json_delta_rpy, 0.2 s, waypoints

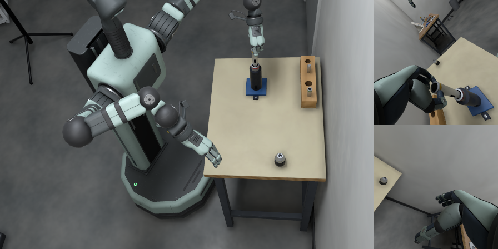R 497 -200 396, 0 0 -100, 100 0 0, 81, tips 13 -10 103, 18 89 104, 3 90 105, -11 90 102. L 400 339 248, 0 -1 -100, -59 81 -1, 11, tips 14 -23 91, 14 -54 92, 5 -38 53, -9 -36 47. Base. Camera 941 -670 1611, -38 37 -84, 85 50 -16

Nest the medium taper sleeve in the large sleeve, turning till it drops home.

{"right": {"position": {"x": -0.2, "y": -0.2, "z": 0.1}, "rotation": {"roll": 0.0, "pitch": -0.1, "yaw": 0.0}}, "left": {"position": {"x": 0.0, "y": -0.4, "z": -12.9}, "grip": 0.00, "thumb": {"thumb_x": 1.2, "thumb_y": -11.3, "thumb_z": -4.6}, "index": {"index_x": 2.3, "index_y": 11.6, "index_z": -5.8}, "middle": {"middle_x": 0.0, "middle_y": 0.5, "middle_z": 0.2}, "ring": {"ring_x": 0.0, "ring_y": -0.1, "ring_z": 0.0}}}
